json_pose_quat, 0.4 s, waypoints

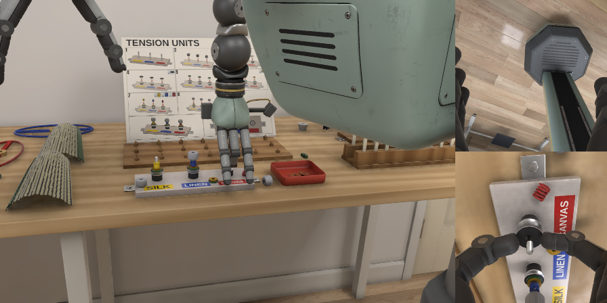R 466 -101 41, -1 1 -100, -92 39 1, 19, tips 0 -20 129, 23 86 142, 0 16 130, -23 92 138. L 360 245 282, 0 0 -100, 0 -100 0, 126, tips 0 76 145, 23 -74 147, 0 -74 147, -23 -74 147. Base. Camera -178 380 356, 76 -56 -34, -59 -81 2
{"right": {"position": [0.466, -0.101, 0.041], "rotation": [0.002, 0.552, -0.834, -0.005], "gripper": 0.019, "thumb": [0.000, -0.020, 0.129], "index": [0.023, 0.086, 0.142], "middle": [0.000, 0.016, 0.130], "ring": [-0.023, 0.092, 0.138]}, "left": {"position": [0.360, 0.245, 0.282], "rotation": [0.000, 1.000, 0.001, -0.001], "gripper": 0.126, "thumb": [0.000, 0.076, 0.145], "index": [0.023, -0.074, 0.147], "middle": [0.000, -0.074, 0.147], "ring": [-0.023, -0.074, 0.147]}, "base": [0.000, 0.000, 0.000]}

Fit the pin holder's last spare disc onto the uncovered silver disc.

{"right": {"position": [0.466, -0.100, 0.033], "gripper": 0.022, "thumb": [0.000, -0.023, 0.129], "index": [0.023, 0.087, 0.141], "middle": [0.000, 0.018, 0.130], "ring": [-0.023, 0.093, 0.138]}}
